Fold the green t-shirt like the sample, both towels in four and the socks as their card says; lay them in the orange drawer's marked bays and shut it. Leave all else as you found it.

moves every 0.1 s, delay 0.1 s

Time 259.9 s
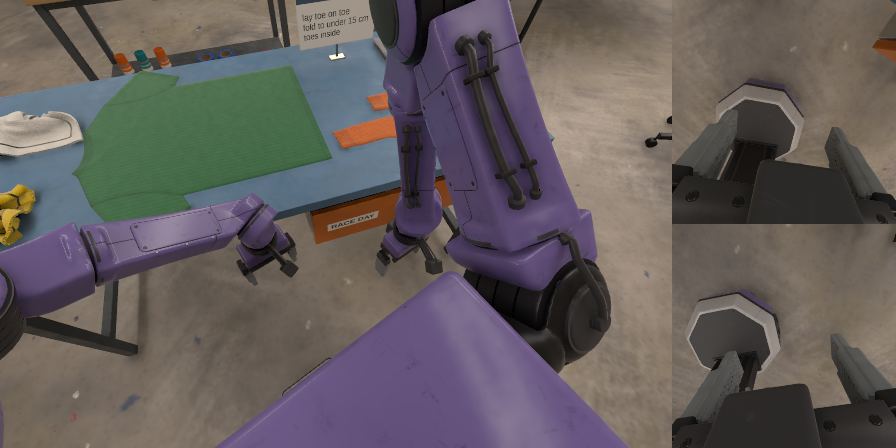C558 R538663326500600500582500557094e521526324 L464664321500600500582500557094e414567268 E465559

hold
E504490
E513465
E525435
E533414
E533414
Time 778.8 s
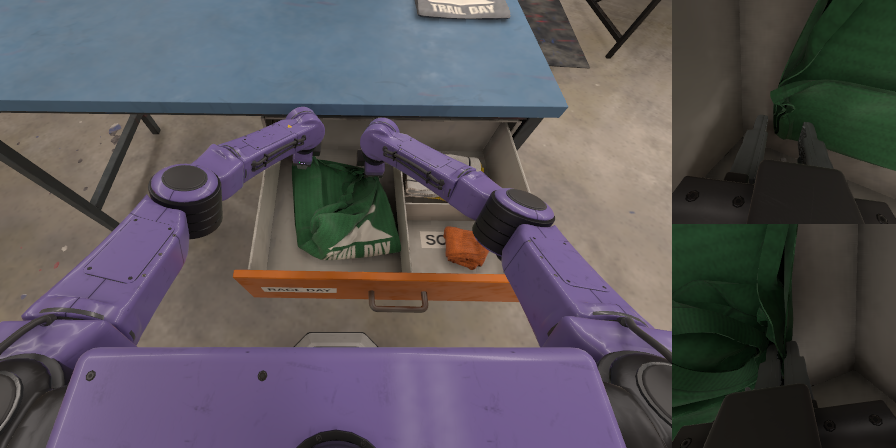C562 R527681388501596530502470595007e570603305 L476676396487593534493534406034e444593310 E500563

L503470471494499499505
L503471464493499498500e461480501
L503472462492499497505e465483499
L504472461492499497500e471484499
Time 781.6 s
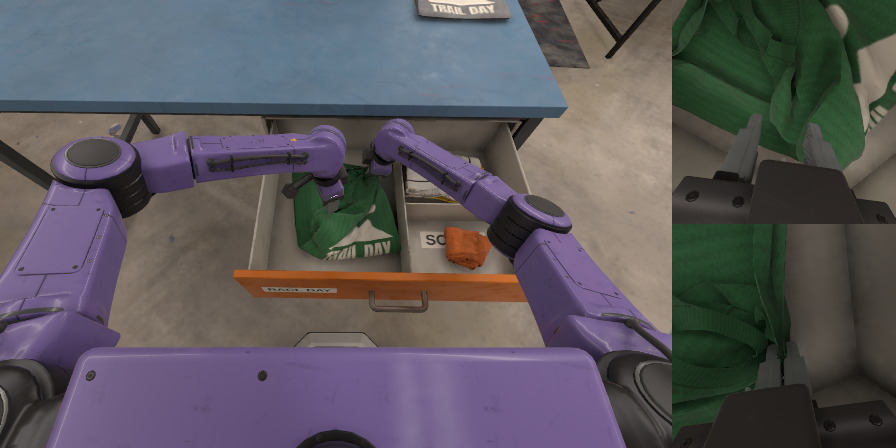C562 R527681389484594530507471595007e577605303 L497662351501599512537511408045e424582312 E500563

R500500500 L507503501
hold
hold
R500501500
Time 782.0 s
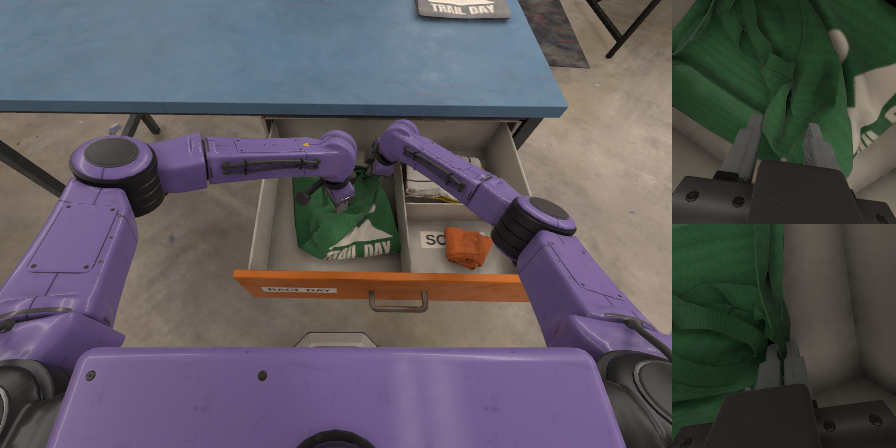C562 R527680389480593530508471595007e579605303 L501664352500599515545513412045e428582312 E500563

L500501501
L502504507497504498500
L504507515494509496497
L506509520492513495500
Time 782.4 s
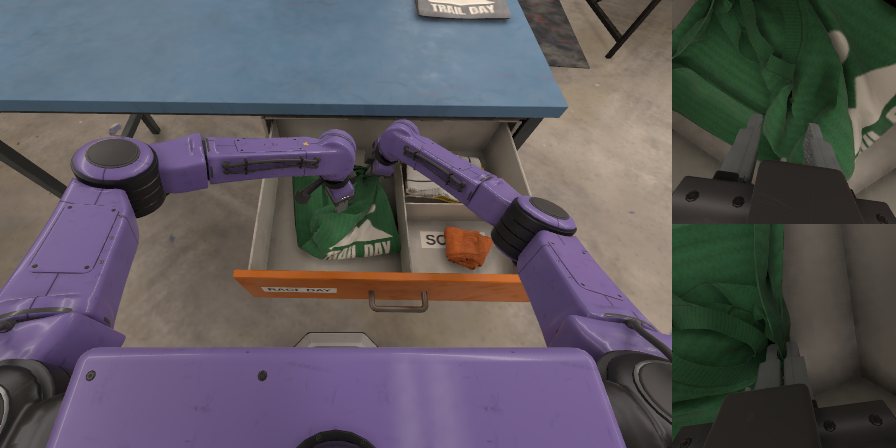C562 R527680389480593530508471595007e579605303 L501664353502599513543511410045e428583312 E500563

L507510522491514494500
L507510522491513494500
L507510522491513494500e525519496
L506510521492513494500
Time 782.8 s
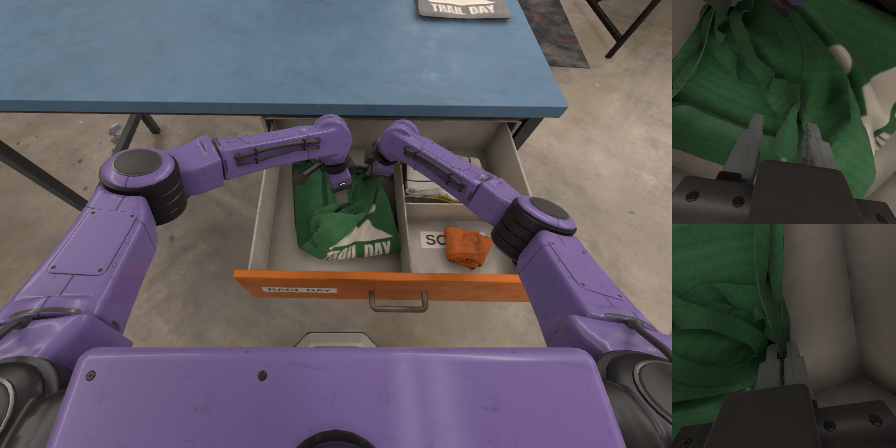C562 R527680389480593530508471595007e579605303 L504668361509600500528498404042e434588312 E500563

L505511519492513495500
L504512512494509496497
L503513504496505498500
L502515499
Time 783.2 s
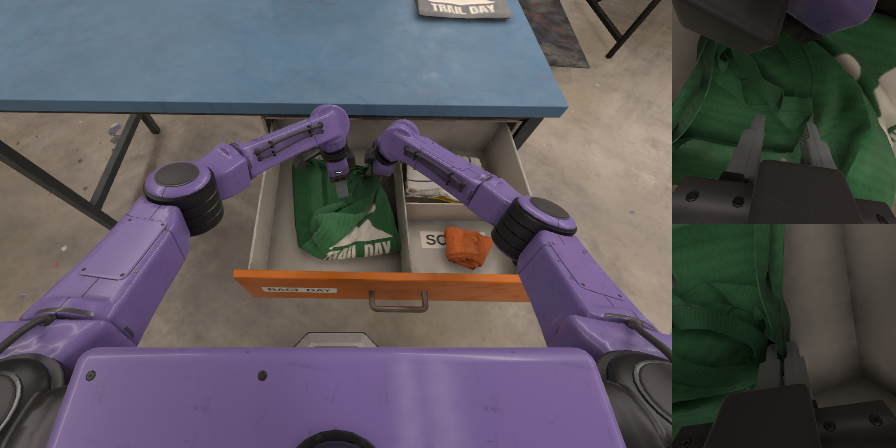C562 R527680389480593530508471595007e579605302 L506671366515598489514487402039e446593310 E500563

L501515498499500500500
L501517497499500500500
L502516497
L501516497499500500500
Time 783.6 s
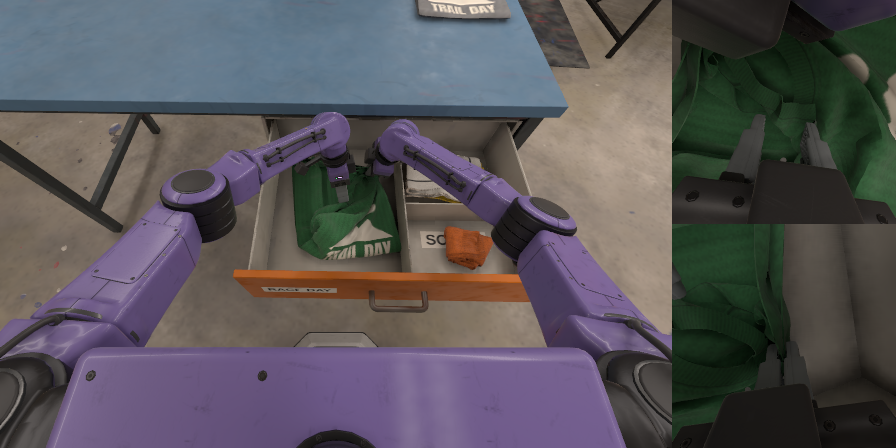C562 R527680389480593530508471595007e579605303 L506677365515598487513485402039e450595309 E500563

L501515498
L501511498499500500500
hold
hold
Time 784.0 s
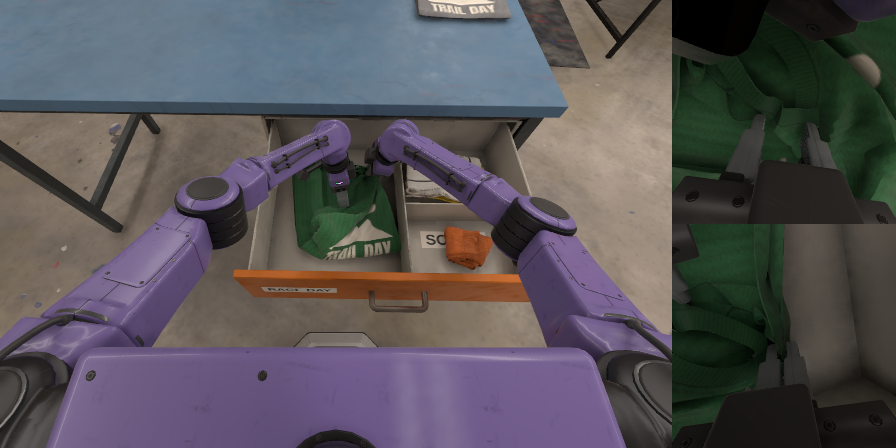C562 R527680389480593530508471595007e579605303 L507681365515598486513484402039e455598307 E500563

hold
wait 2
L500501500500500500496
L500501499500500500491
L500501497
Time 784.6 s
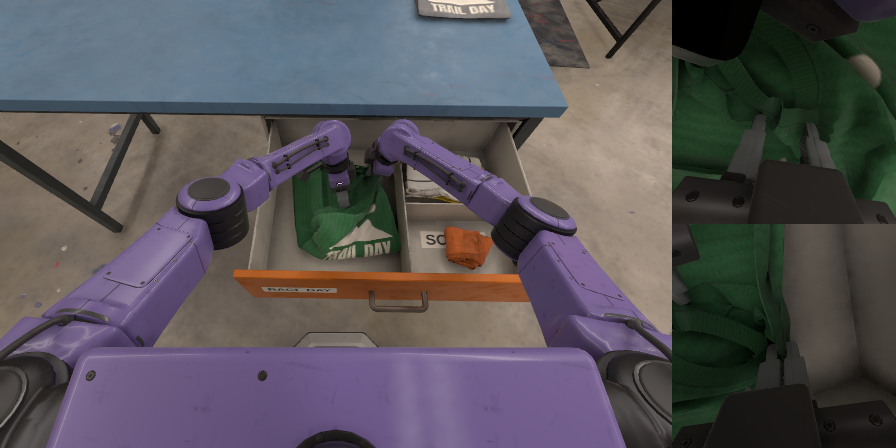C562 R527680389480593530508471595007e579605303 L507682365515598486513484402030e455598307 E500563

L500501497500500500495
L500501497
L501500496500500500494
L501500496
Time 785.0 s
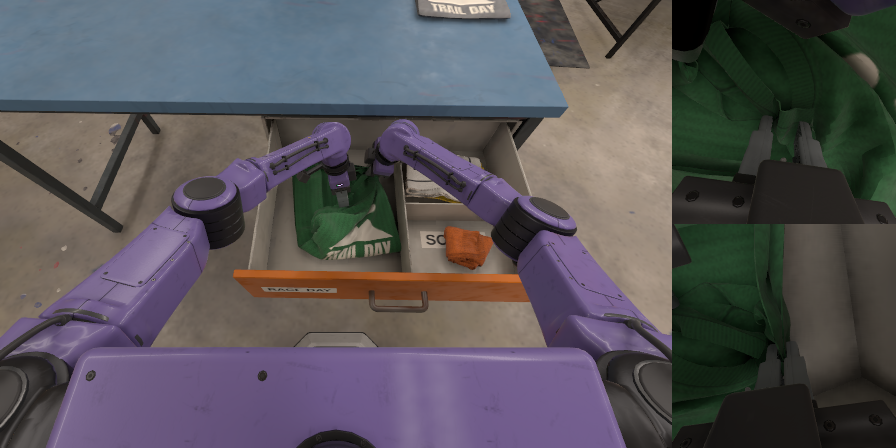C562 R527680389480593530508471595007e579605303 L507682363515598486513484402019e453598307 E500563

L500499496500500500494
L500499496
L500499496500500500495
L501500496
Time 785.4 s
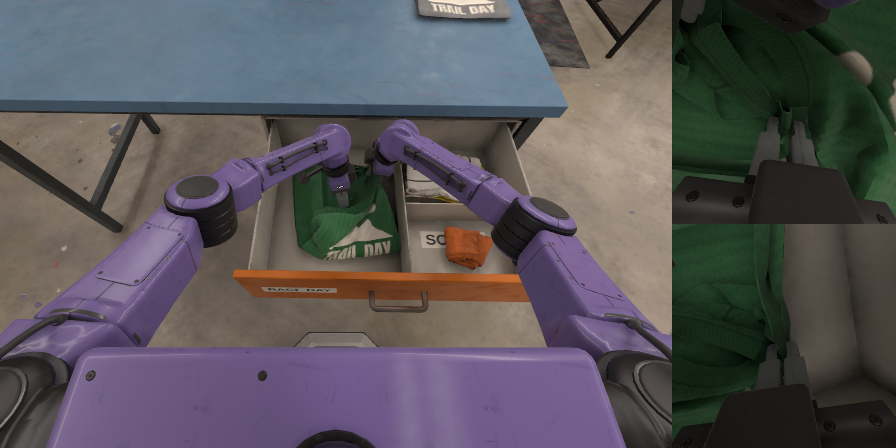C562 R527680389480593530508471595007e579605303 L507682362515598486513484402008e451598308 E500563

L500500496499500500495
L501500497
L501500498
hold
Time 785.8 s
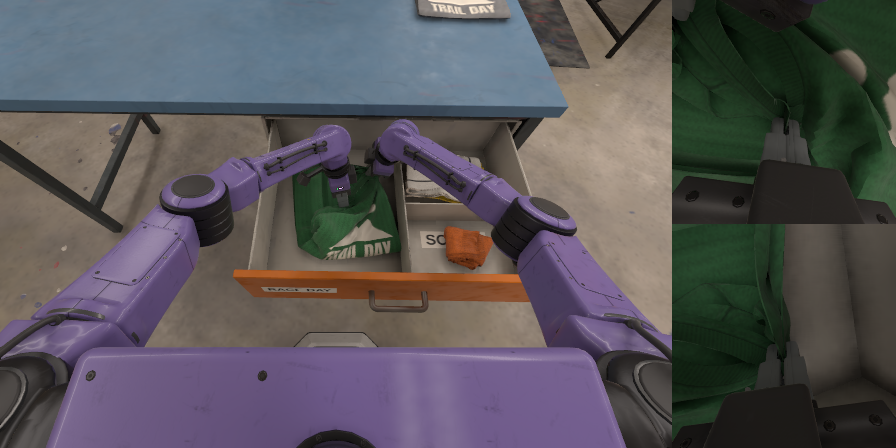C562 R527680389480593530508471595007e579605303 L507681361515598486513484402003e449598308 E500563

L500500499
hold
hold
hold
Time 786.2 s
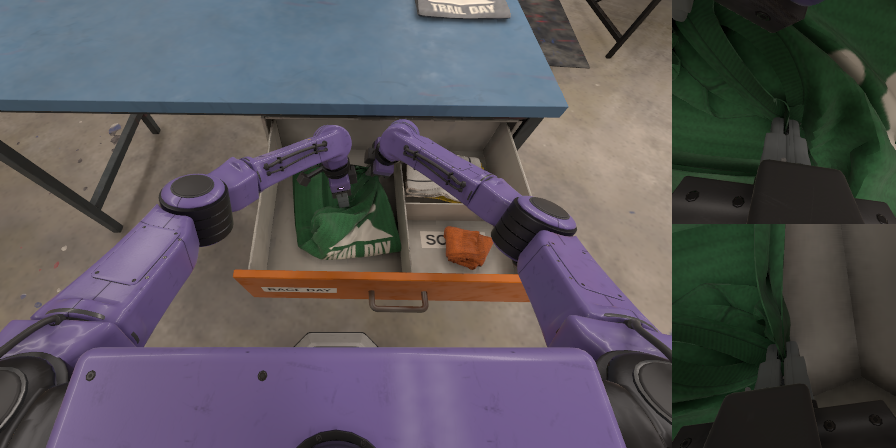C562 R527680389480593530508471595007e579605303 L507681361515598486513484402003e449598308 E500563

hold
hold
L500501499
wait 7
L496494503502500501500
L493487506504501502500e487495504
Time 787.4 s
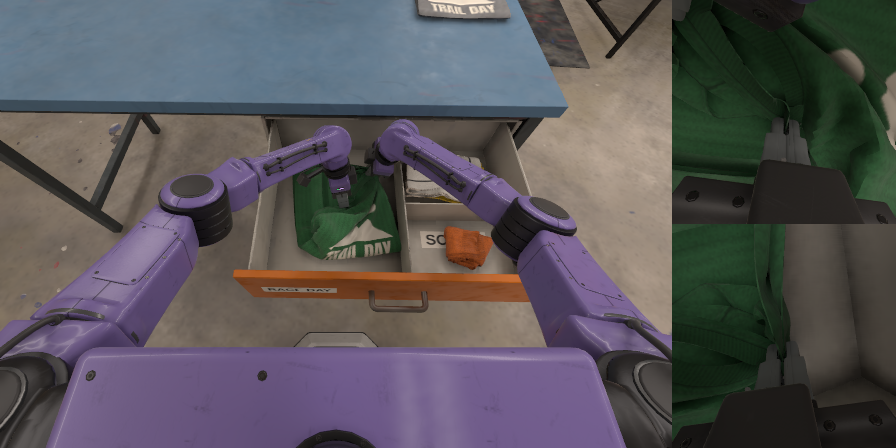C562 R527680389480593530508471595007e579605303 L507681360515598486513484402003e449598308 E500563

L490481509505501503500
L490480509505502503500
L490480509505501503500
L490481509505502503500
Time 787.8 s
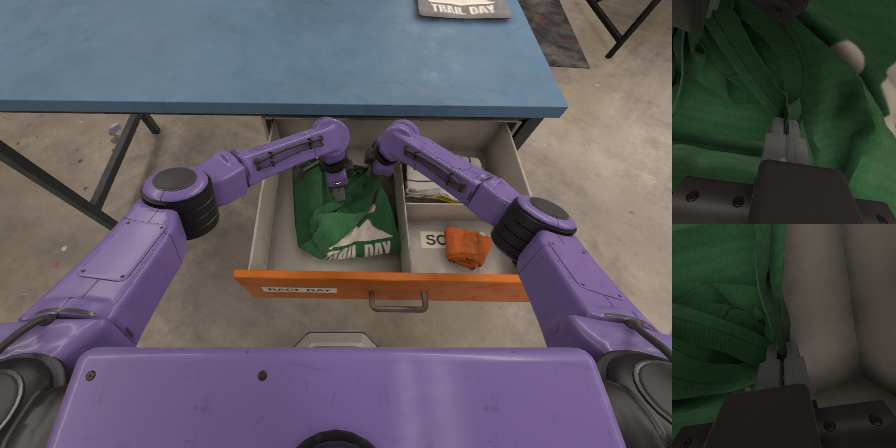C562 R527680389480593530508471595007e579605303 L504675363512599492512490401003e444595310 E500563

L487482511505502503500
L483484514505503503500
L480485516506504504500
L479486516506504504500
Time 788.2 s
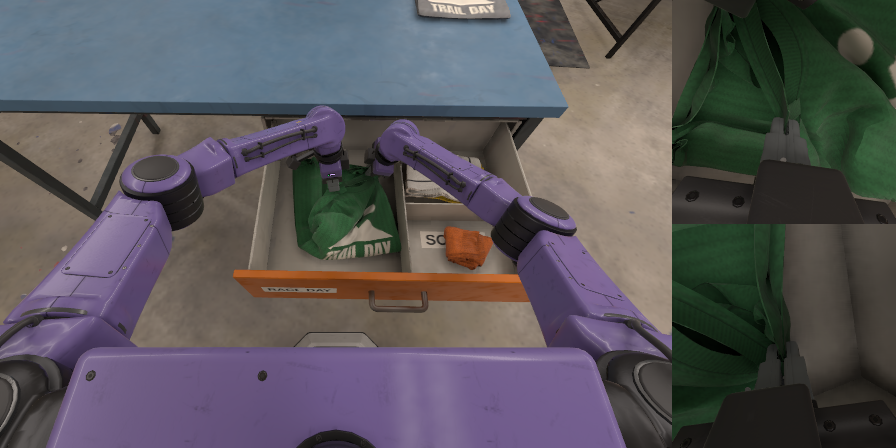C562 R527680389480593530508471595007e579605303 L499669367508600498510497401003e439591311 E500563

L479486516506504504500e488493502
L479486516506504504500e488494501
L479485516506504505500
L479486516506504505500
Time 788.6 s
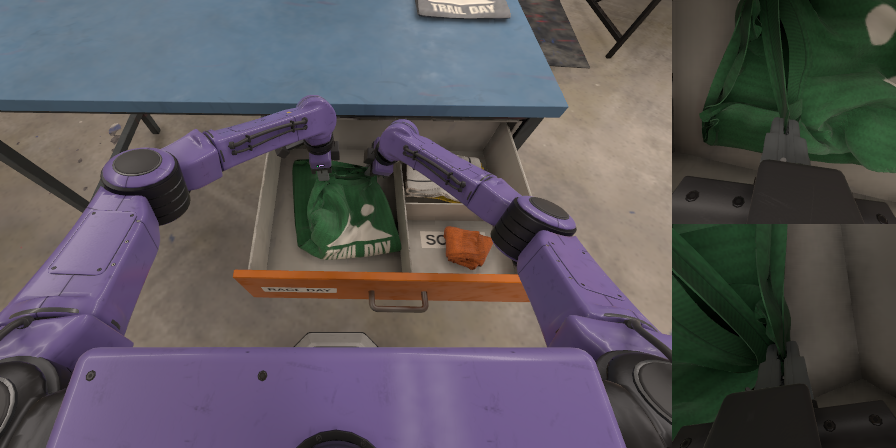C562 R526680388479593530508471595007e579605302 L492664373504600505505505400003e434588312 E500563

L485489512505503504500
L491494506
hold
hold
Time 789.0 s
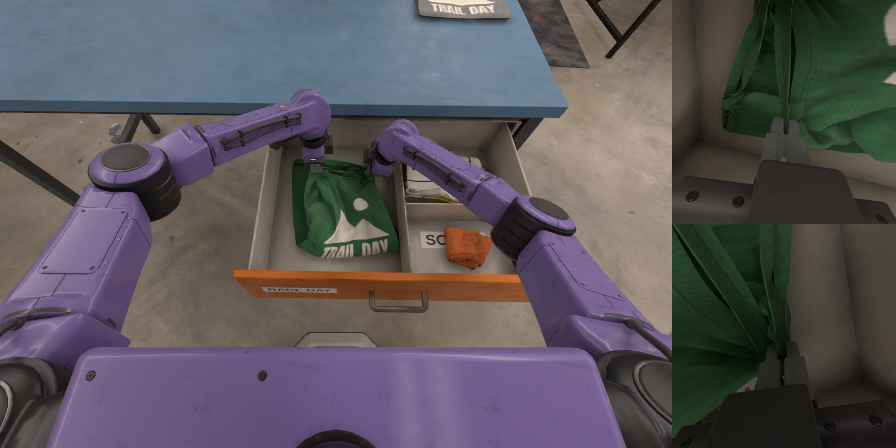C562 R526680388479593530508471595008e578605302 L489662376501599510501510401003e432586312 E500563

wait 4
L495505509502500502500
L493512517505501503500
L492517523508501504500
L493518524509502504500
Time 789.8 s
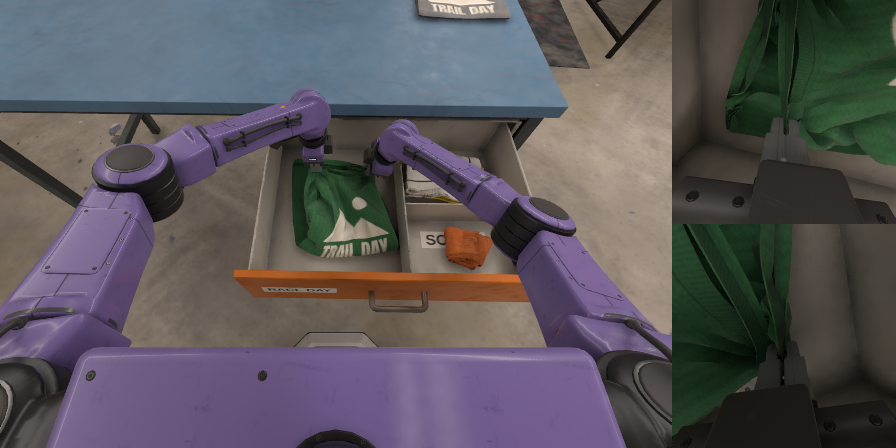C562 R526680388479593530508471595008e579605303 L488663379500599512500512401003e433586312 E500563

L493518524509502504500
L493518523509502504500
L494519519508501503500
L494519514506500503500
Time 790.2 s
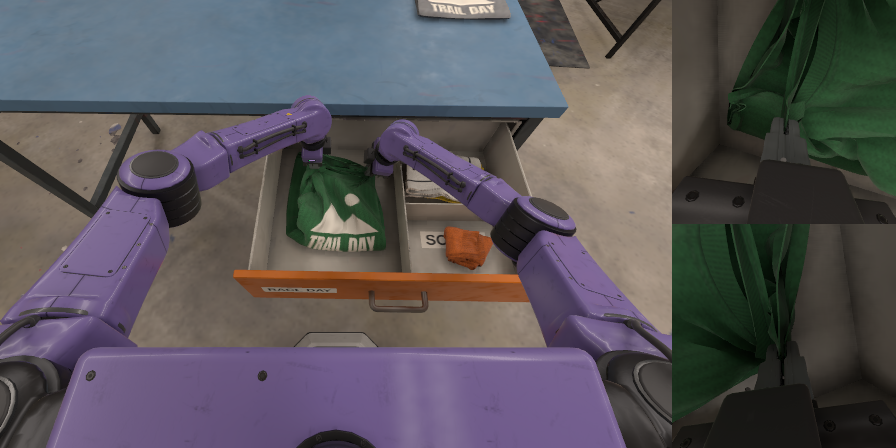C562 R526680389479593530508471595008e579605302 L486670387497598522497521402003e440589312 E500563

L494518511505500503500
L494518509505500504500
L494518509505500504500
L494517508505500504500
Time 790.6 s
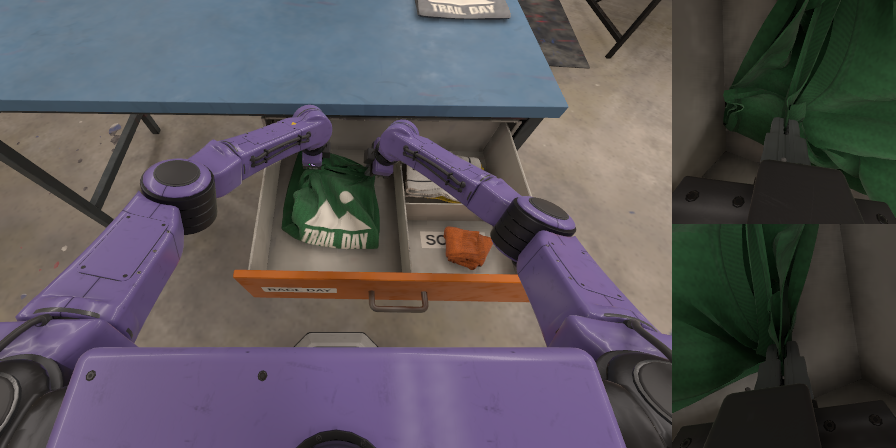C562 R526680389479593530508471595008e578605302 L485676391494596528496527404003e445593311 E500563

L495512506
hold
hold
hold
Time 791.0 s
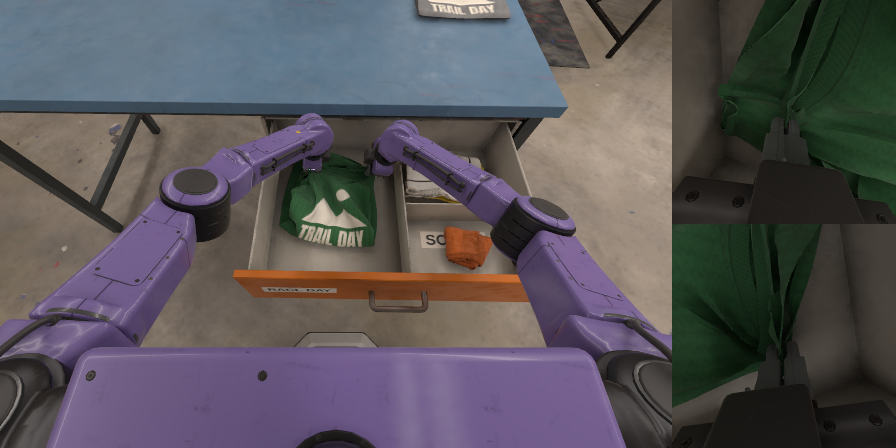C562 R526680389479593530508471595008e578605303 L484680393492595532495531405003e449595309 E500563

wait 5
R502501493498500498500 L497502494497499501500
R502501486496500496500e505502498 L497503487495499501500e490503500
R502501481494499494500e505502498 L497503481493499501500
R502502479494499494500 L498503479492499501500
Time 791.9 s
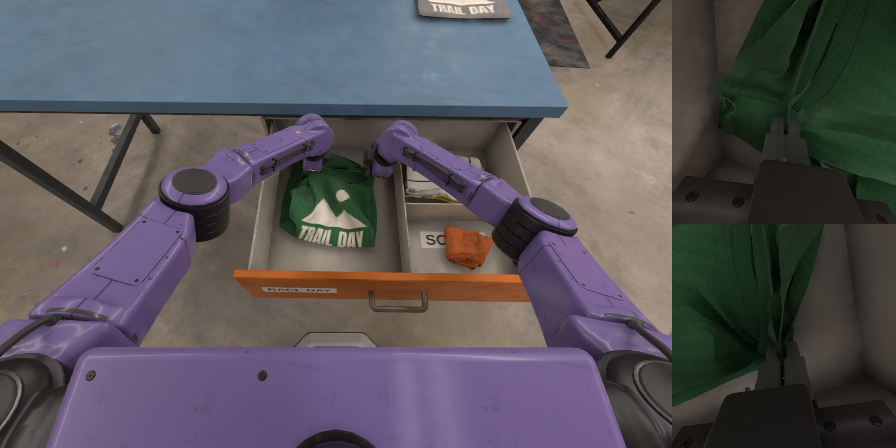C562 R526680387480594529508472596008e579605302 L484680391492595529495529404003e448595309 E500563

R502502479494499494500 L498502479491499501500
R502502479493500494500 L498502479491499501500
R502501479493500494500 L498502479491498500500
R501501479493499494500 L498503478492498500500
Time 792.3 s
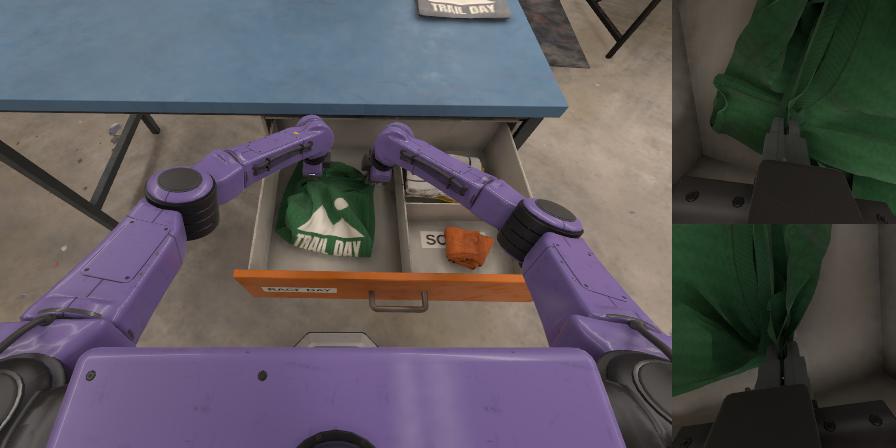C562 R526680380486596522506478597008e581605302 L484681384491598520495520402003e444595310 E500563

R501501479493499493500 L498503479492499501500
R501501479493499493500e499501499 L498503478491499501500
R502501479493499494500 L498502479491499501500
R502501479493499494500 L498502478491499501500
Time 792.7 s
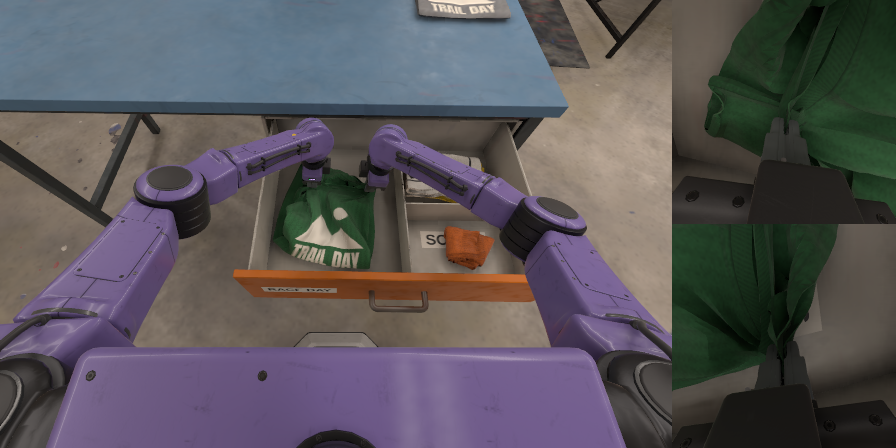C562 R526680373492599515504485599007e582605302 L484681377491599511497511401003e441595310 E500563

R502501479493499494500 L499503478491499501500
R501500480494499494500 L499503479492499501500
R501501486 L498502486494499501500
R502501493497500497500
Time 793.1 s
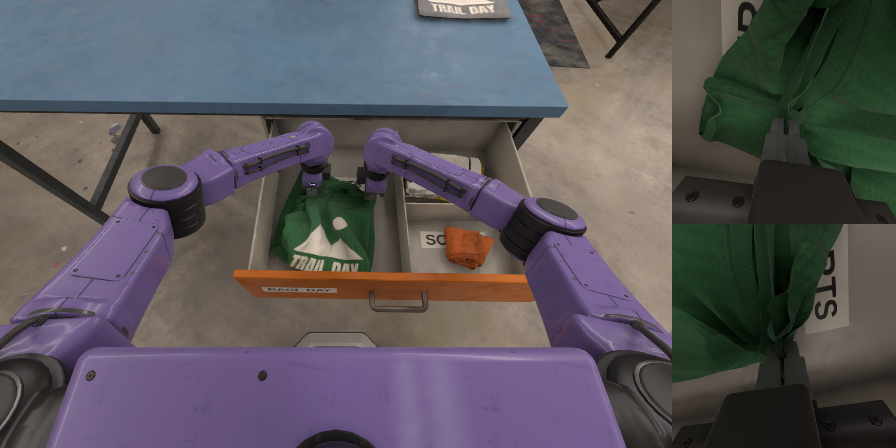C562 R525680366498600508502492600007e582605302 L484682370490600501498501400003e439595310 E500563

hold
L499502499
hold
R501501499
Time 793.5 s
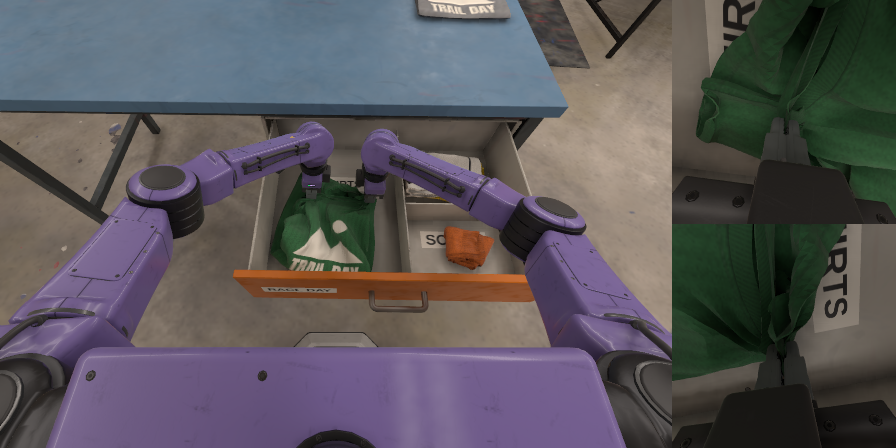C562 R525680364500600505502495600007e581604302 L484682368490599499498498400003e438595310 E500563

R499501499
R496501499 L499501500500500500512
R496501499 L499500503502500500500e497503499
L499498505504500500519
L501496507505500500500
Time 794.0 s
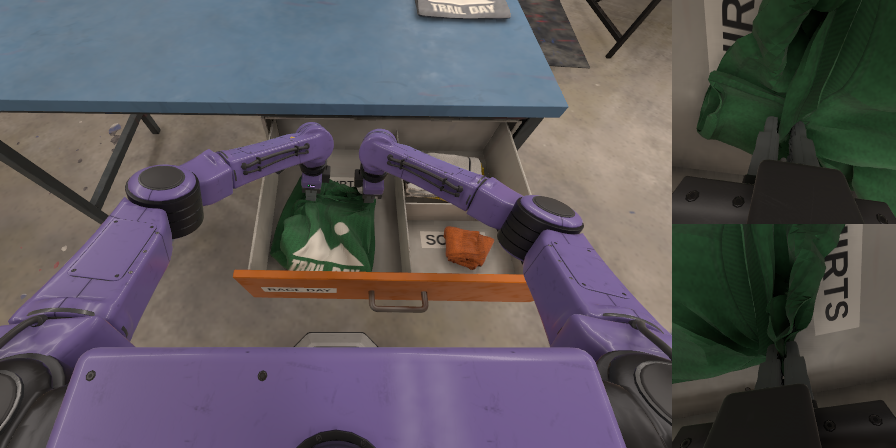C562 R524680364500600505502495600007e580604302 L483682368490599499498499400015e438595310 E500563

L501495507506501500511
L500497507
L499498506502500500511
L499499505
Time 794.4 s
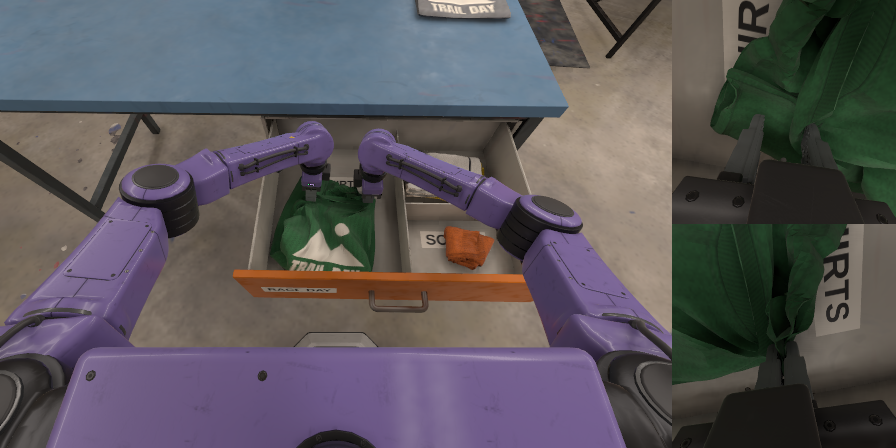C562 R524680364500600505502495600007e580604303 L484680370490599506497505400041e436594310 E500563

L500499505499500500512
L500499505
L500500504498500500500
L500502503497499500500
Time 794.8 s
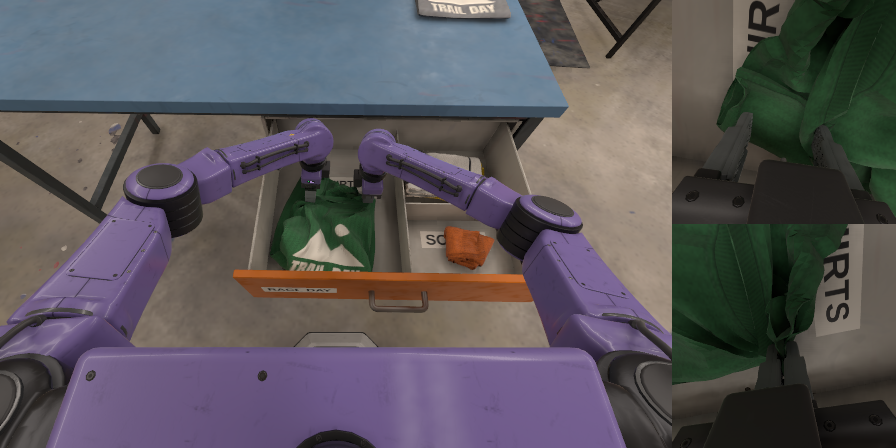C562 R524680364500600505502495600007e580604303 L483680372490599505497505400064e438594310 E500563

L500504502495499500500
L500505501494499500500
L500505500494500500500
L500506500494500500500
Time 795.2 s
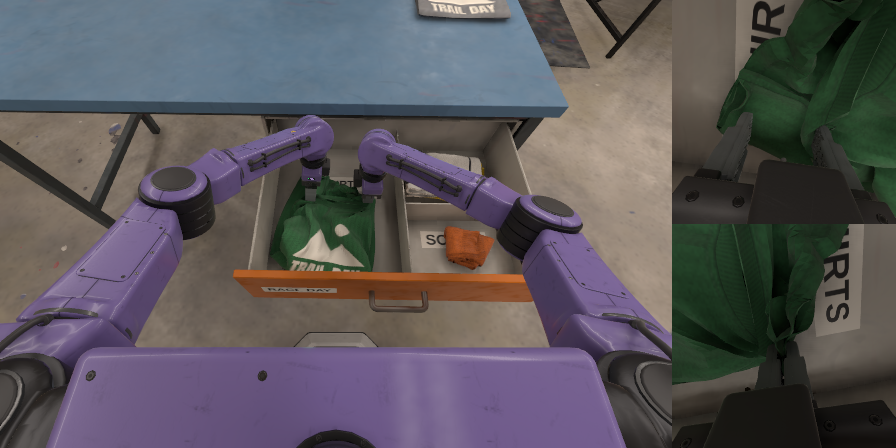C562 R524680364500600505502495600007e580604303 L483681373490599500498500400064e443595310 E500563

L500505499494500500500
L500504499
hold
hold
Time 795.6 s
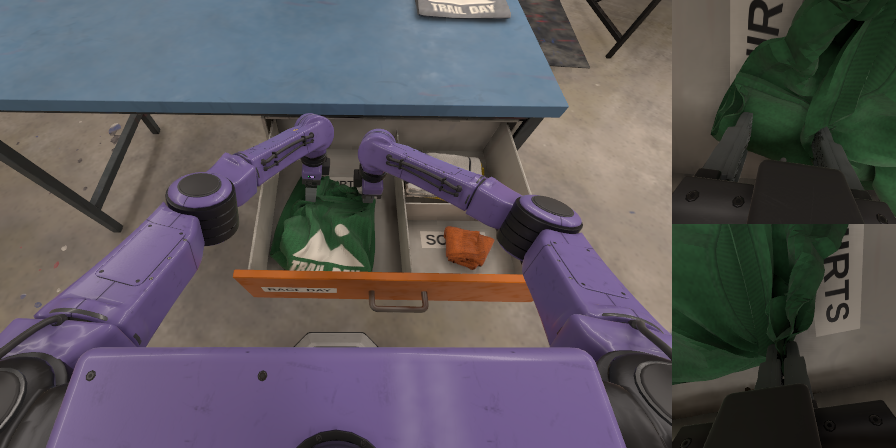C562 R524680364500600505502495600007e580604303 L483682373490599493498492400064e452597308 E500563

hold
hold
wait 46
L500502500
L500503500
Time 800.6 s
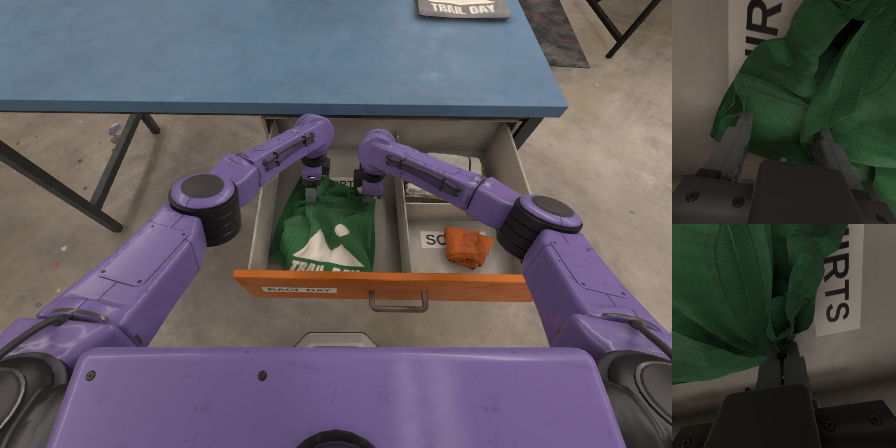C562 R524680364500600505502495600007e580604303 L483683373490599493498492400064e452597308 E500563

L500505500
L500505500
hold
hold
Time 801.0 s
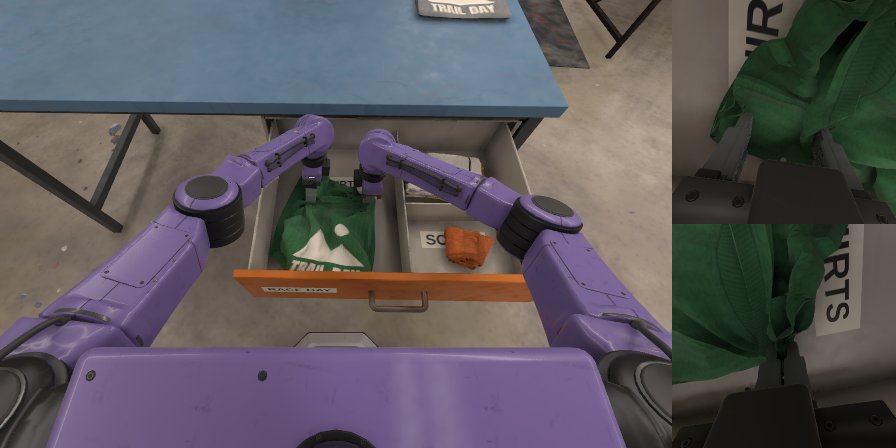C562 R524680364500600505502495600007e580604303 L483683373490599493498493400064e454597308 E500563

hold
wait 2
L499504499499500500493
L499504498
L499504496498499500490
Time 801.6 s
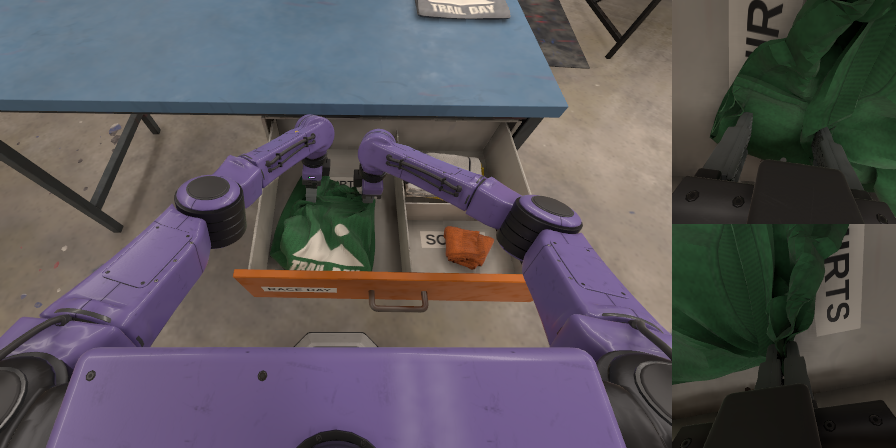C562 R524680364500600505502495600007e580604303 L483683373490599493498493400063e455597308 E500563

L499504495497499501492
L499504494497500501490
L499504493497500500500
L499504493498500500492
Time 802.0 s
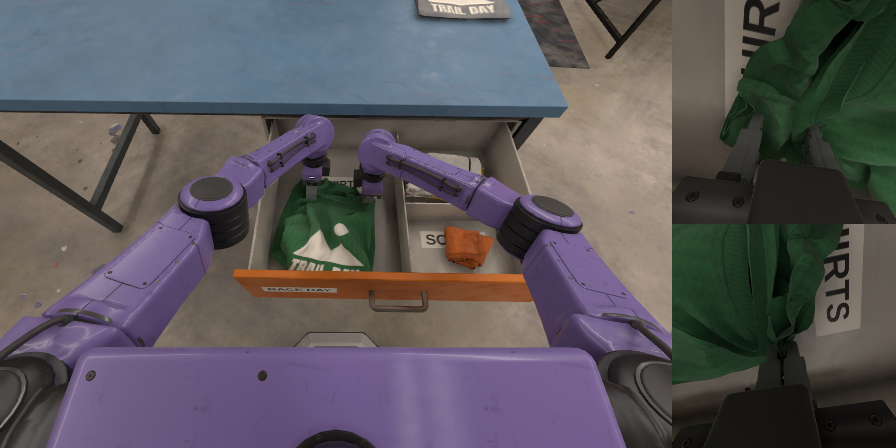C562 R524680364500600505502495600007e580604303 L483683372490599491499491400043e456597307 E500563

L499504493497500500500
L499504494497500501494
L500504493
L500503494498500500493
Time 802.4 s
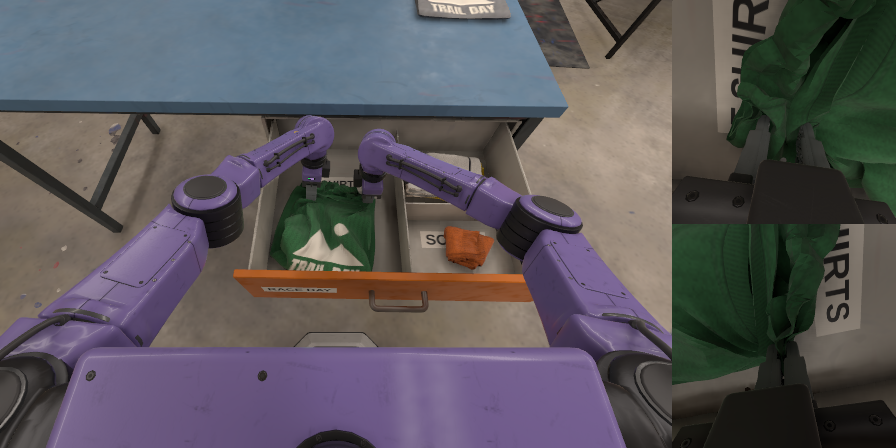C562 R524680364500600505502495600007e580604303 L483683371490599488499488401030e454597308 E500563

L499503494
L499503494499500500494
L499503494
L499503494499500500492
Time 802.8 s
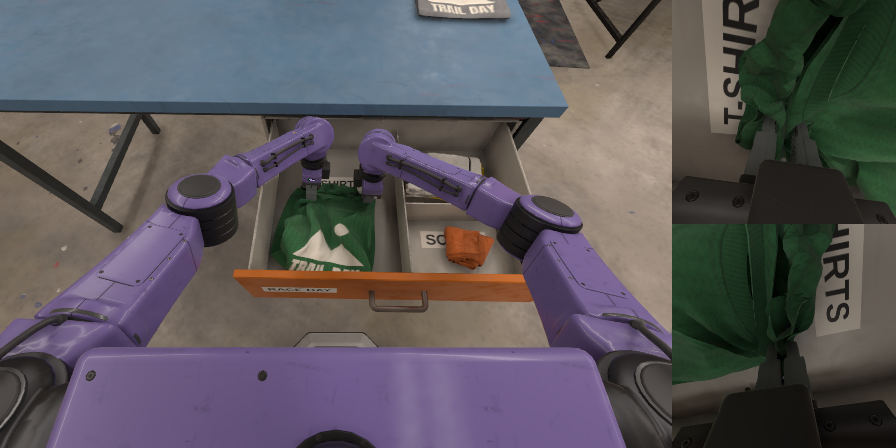C562 R524680364500600505502495600007e580604303 L483683369490599487499487401019e451597308 E500563

L499502495498500500500
L499503495498500500493
L500502496499500500493
L500502497500500500495
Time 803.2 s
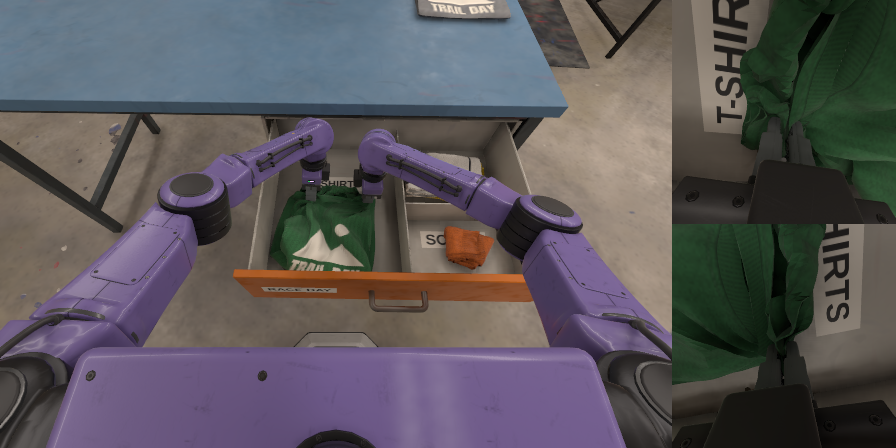C562 R524680364500600505502495600007e580604303 L483683367490598486499486401010e448597309 E500563

L500502498500500500495
hold
hold
L500502499
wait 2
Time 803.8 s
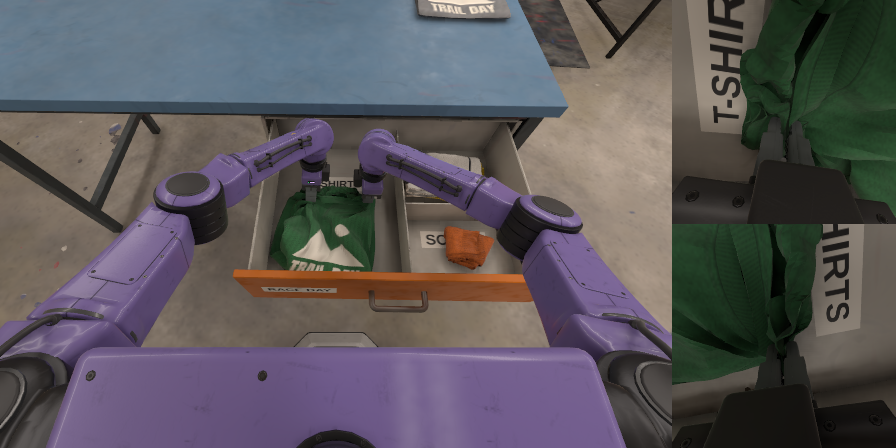C562 R524680364500600505502495600007e580604303 L483683366490598486499485401009e447597309 E500563

hold
R500489498e504499499 L500489497502500499500e479497503
R500477496499500500500 L499476494504500498500
R500467494498500500500 L499465492505500496500
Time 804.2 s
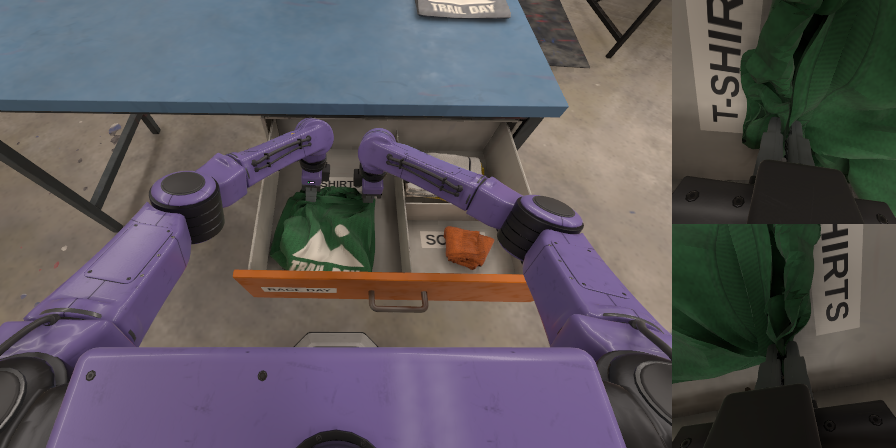C562 R524679363500600505502495600007e580604302 L483681366491599487499487401009e445597309 E500563

R500465494498500500500 L499461491505500495500
R500465494498500500500e509487504 L500460491505500495500
R501466494497500500500e508488503 L500460491506500496500
R500465494e507488503 L500460491506500496500e467482498
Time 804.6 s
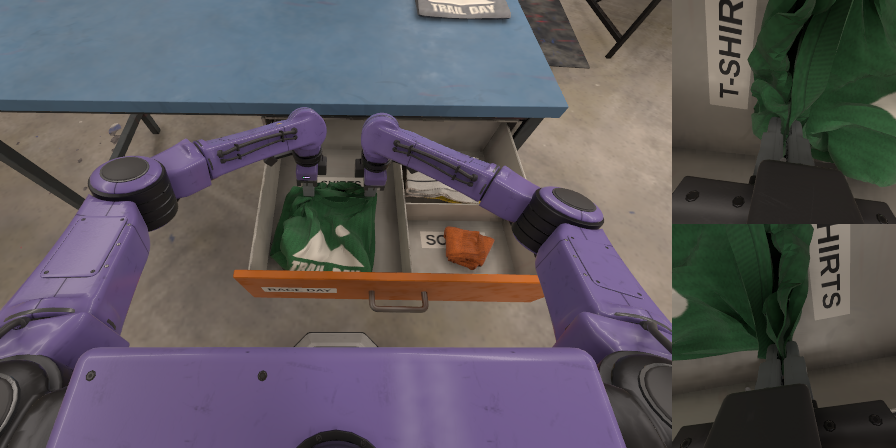C562 R524666362500600503502497600007e585600303 L483668363496600494498494400008e429590311 E500563

R501464493e507486504 L499459491505500496500e471483497
R500461492e510483503 L499457490504500497500e476482497
R500458489e511481503 L499455489e480478498
R500456488500500500500e512480502 L500454488502500500500e484476498
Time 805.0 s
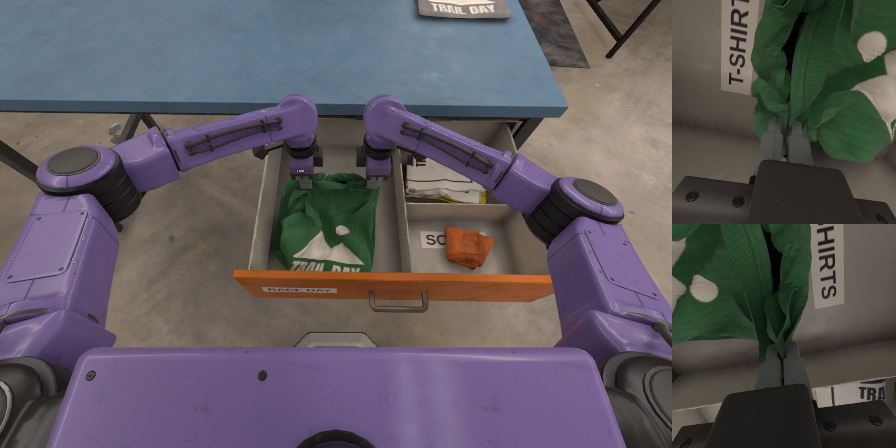C562 R524653359500600502502498600007e588595304 L483654360500600500498500400008e418584310 E500563

R501455487e512479502 L500454487e486476497
R501455487501500500500e511478502 L500453487501501500500e489475497
R500455487e510476502 L499453487501500500500e490475496
R500454487501500499500e508476502 L500453487501500500500e490474498
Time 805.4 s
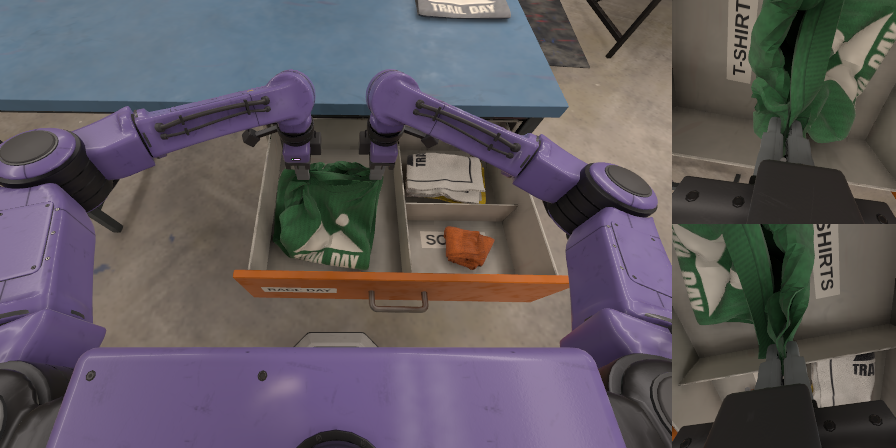C562 R524638354500600503502497600007e593588305 L483638355500600502498502400008e413576309 E500563

R500454487501500499500 L500453486501500500500e491475496
R500454487 L500453486501500500500e491474495
R500455487501500500500 L499452487502500500500e493473495
R500454489502499500500 L499452489502500500500e495473495
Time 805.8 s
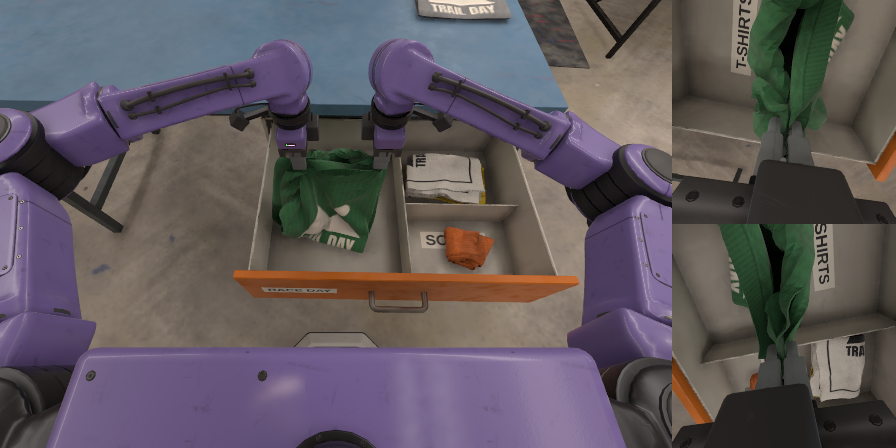C562 R524622350500600505503495600007e595579305 L482622351500600504498504400008e409567308 E500563

R500452492503500500500 L500451492503500500500e497473495
R500451493503500500500 L500450494503500500500e499472495
R500452493503500500500 L500451494503500501500e500474495
R500452494 L500451494503500500500e500474494
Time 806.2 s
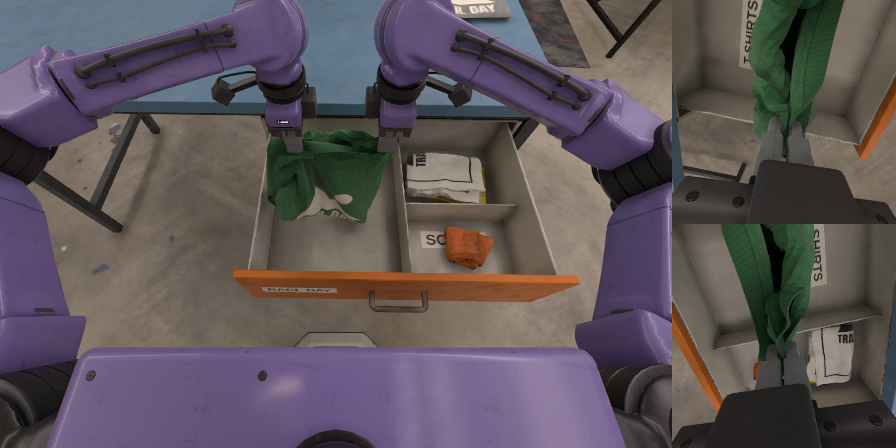C562 R524605347500600508502492600007e597570305 L482605348501600508498508400008e407558306 E500563

R500452494503500499500 L500451494503500500500e501474493
R500452494503500499500 L500451494503500500500e502473492
R499452494503500500500 L500451494503500500500e503473492
R500452494503500500500 L500451494503500500500e503474491
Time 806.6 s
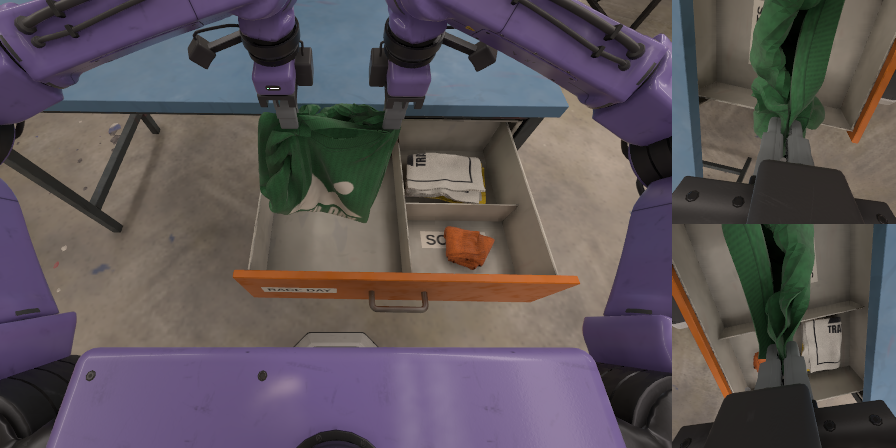C562 R524588345501599512502488599007e597559304 L482588346501599511498511401008e408549303 E500563

R500454495503500500500 L500454494503500500500e504475491
R500468496 L500468496e504483494
hold
L500496500501500501500
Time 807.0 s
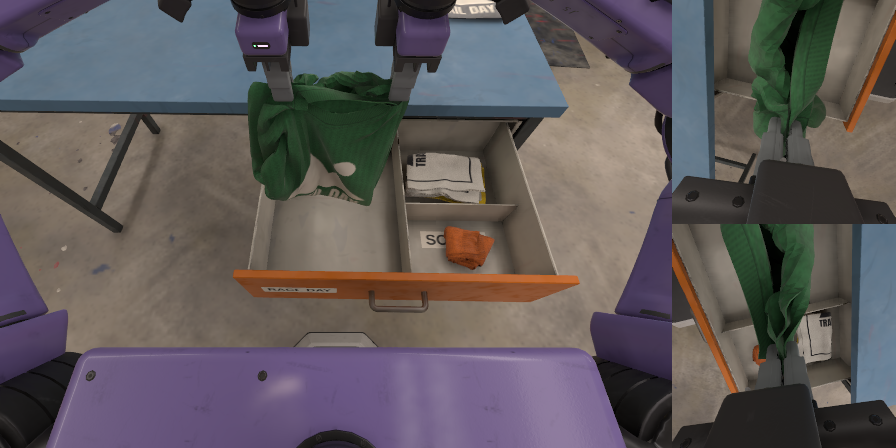C562 R524574343500599515502485599007e596549302 L482574344501599514498514401008e409540301 E500563

L500500501
hold
hold
R500499499
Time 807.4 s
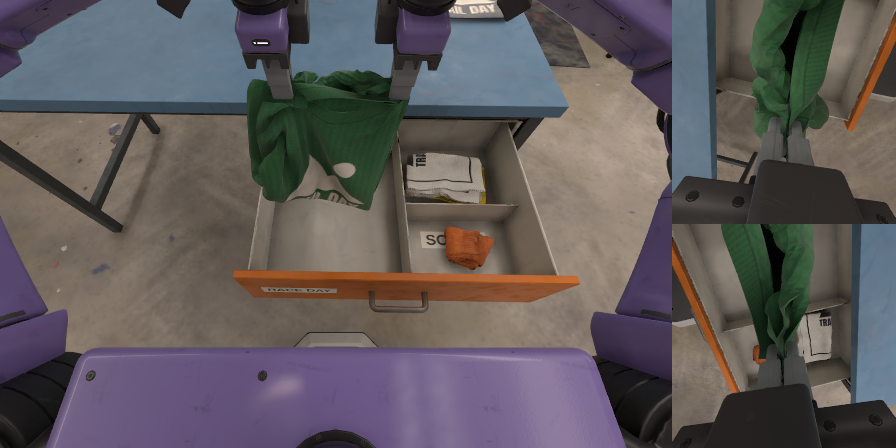C562 R524574343500599515502485599007e595548302 L482574344500599515498515401008e409540300 E500563

hold
hold
hold
hold
hold
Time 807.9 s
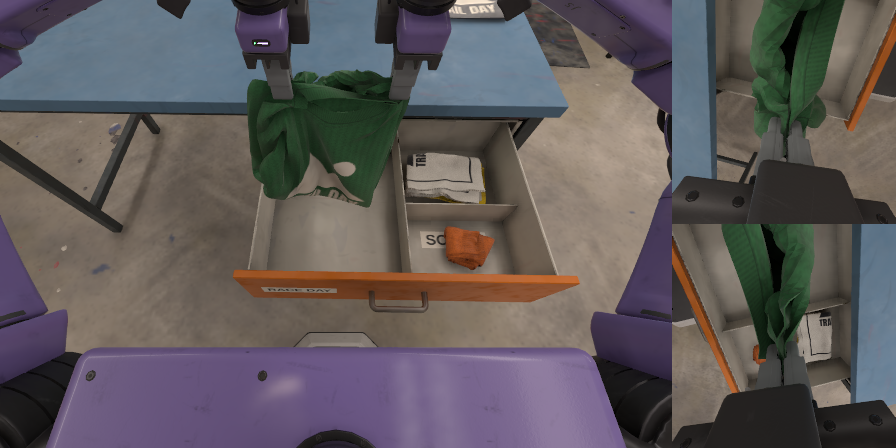C562 R524574343500599515502485599007e595548302 L482574344500599515498515401008e409540300 E500563

hold
hold
hold
hold
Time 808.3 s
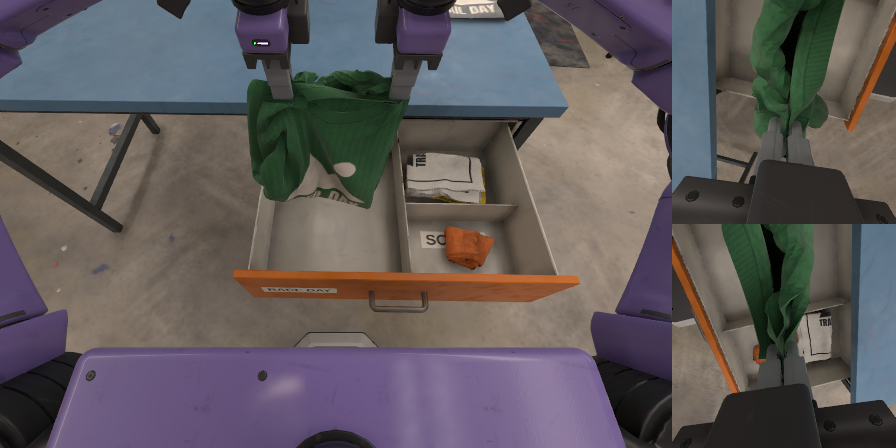C562 R524574343500599515502485599007e595548302 L482574344500599515498515401008e409540300 E500563

hold
R500499500 L500498500
R500495500e500495500 L500495500e499496500
R500489500e500489500 L500489500e499490500
R500482500e500482500 L500482499e499482500
